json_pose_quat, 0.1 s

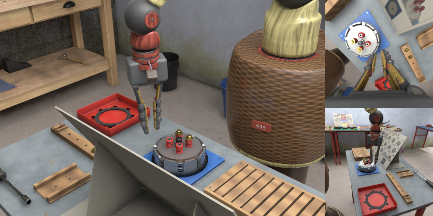R 491 -190 108, -1 1 -100, 74 -67 -1, 17. Camera 1154 331 620, -71 -51 -49, -57 82 -3
{"arm": {"position": [0.491, -0.190, 0.108], "rotation": [0.006, -0.913, -0.407, 0.004], "gripper": 0.017}}

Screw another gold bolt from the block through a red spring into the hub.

{"arm": {"position": [0.517, -0.235, 0.103], "rotation": [0.004, -0.787, -0.617, 0.000]}}
